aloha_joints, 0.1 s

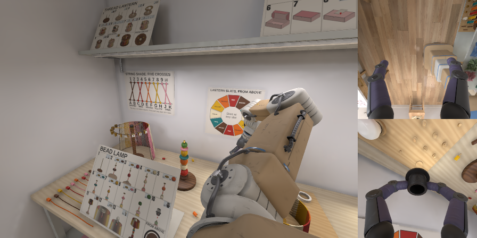R joints 52 128 -90 71 -50 29 17, -17 -797 155, 12 -21 -97, 85 52 0, 32, tips 0 -24 130, 0 24 130. L joints 139 27 -137 75 -83 45 -147, 435 361 296, 0 0 -100, 0 -100 0, 126, tips 0 75 146, 0 -74 147. Torso joints 482. Base. Head -69 19. Camera 54 -89 594, 34 -88 -33, -93 -36 0
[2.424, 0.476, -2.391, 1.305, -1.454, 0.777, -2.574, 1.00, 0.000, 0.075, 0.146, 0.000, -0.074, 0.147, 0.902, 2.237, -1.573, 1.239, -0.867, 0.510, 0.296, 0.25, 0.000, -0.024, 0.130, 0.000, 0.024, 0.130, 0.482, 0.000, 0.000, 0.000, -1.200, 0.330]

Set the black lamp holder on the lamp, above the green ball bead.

[2.424, 0.477, -2.391, 1.305, -1.454, 0.778, -2.575, 1.00, 0.000, 0.075, 0.146, 0.000, -0.074, 0.147, 0.775, 2.281, -1.399, 1.293, -0.928, 0.569, 0.287, 0.14, 0.000, -0.012, 0.124, 0.000, 0.004, 0.121, 0.482, 0.000, 0.000, 0.000, -1.200, 0.333]
